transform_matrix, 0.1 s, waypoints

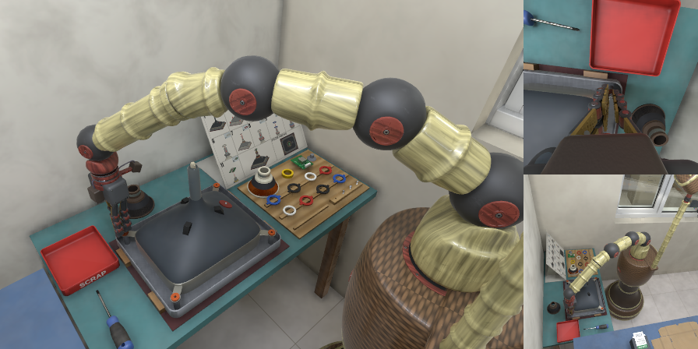R 773 292 79, 0 1 -100, 100 -1 0, 8. Base. Camera 81 609 834, 45 -63 -63, -79 -61 5
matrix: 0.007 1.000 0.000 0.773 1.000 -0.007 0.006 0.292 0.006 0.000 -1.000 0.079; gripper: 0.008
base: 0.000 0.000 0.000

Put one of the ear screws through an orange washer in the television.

matrix: 0.007 1.000 -0.001 0.772 1.000 -0.007 0.006 0.293 0.006 -0.001 -1.000 0.073; gripper: 0.000
base: 0.001 0.000 0.000
